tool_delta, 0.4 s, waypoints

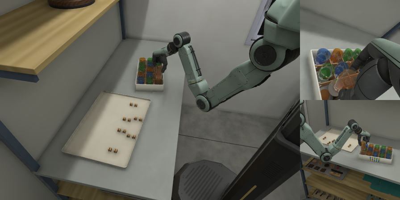R 65 648 964, -2 100 1, -69 -2 73, 25, tips 19 25 149, 20 85 150, 8 54 76, -13 51 67. Base. Camera 817, 1 69 72, 100 -1 0

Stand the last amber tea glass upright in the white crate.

R500499543500499500485t501513498i502487498m500500500r500500501 B500500500
